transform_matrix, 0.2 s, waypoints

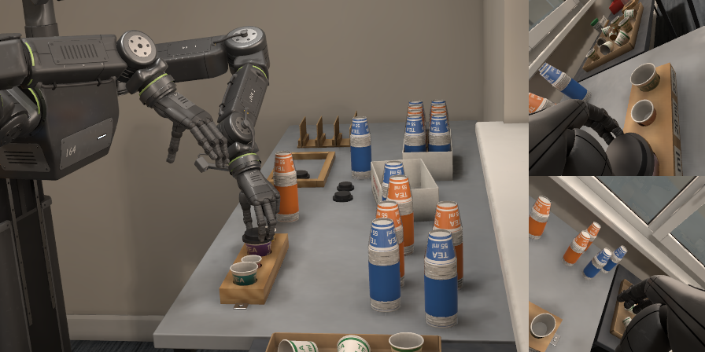R 470 -204 274, 0 0 -100, 100 0 0, 81, tips 13 -10 103, 18 89 104, 3 90 105, -11 90 102, -24 88 86. L 487 -10 74, 1 -1 -100, -77 64 -1, 46, tips 12 -8 104, 19 -67 105, 5 -66 103, -9 -34 50, -18 -34 45. Base. Camera 1116 -1492 653, -36 89 -28, 93 36 -7
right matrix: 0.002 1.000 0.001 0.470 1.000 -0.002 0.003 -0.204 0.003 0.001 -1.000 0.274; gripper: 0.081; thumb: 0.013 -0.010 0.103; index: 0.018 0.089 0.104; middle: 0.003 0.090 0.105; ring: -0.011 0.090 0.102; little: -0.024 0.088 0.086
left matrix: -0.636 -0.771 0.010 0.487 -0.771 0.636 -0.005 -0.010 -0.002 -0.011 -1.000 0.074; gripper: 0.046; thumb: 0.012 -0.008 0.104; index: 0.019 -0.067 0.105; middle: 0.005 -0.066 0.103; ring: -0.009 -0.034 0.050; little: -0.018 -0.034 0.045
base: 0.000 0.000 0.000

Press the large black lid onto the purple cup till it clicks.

right matrix: 0.002 1.000 0.000 0.472 1.000 -0.002 0.002 -0.204 0.002 0.000 -1.000 0.274
left matrix: -0.636 -0.771 0.001 0.488 -0.771 0.636 -0.002 -0.009 0.001 -0.002 -1.000 0.073; gripper: 0.045; little: -0.017 -0.034 0.045
